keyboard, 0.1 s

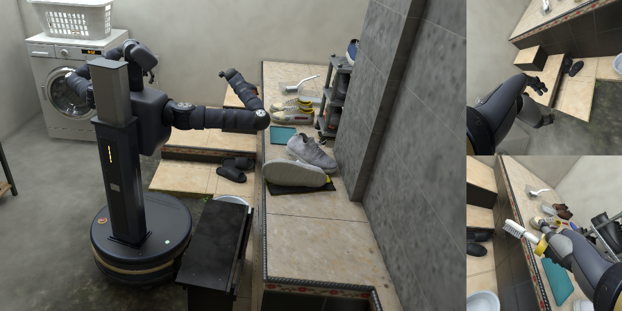R 121 730 1749, 16 98 12, 69 -20 70, 0, tips 66 96 78, 21 45 90, 5 41 84, -11 40 79, -29 45 71. L -469 728 1931, 0 100 0, -76 0 -65, 50, tips 15 -14 124, 23 -79 125, 6 -79 125, -10 -40 66, -22 -39 60. Base. Camera 1564, 3 53 85, 100 -6 0

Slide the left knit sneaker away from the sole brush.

L> x1 B -4 0 -0.5
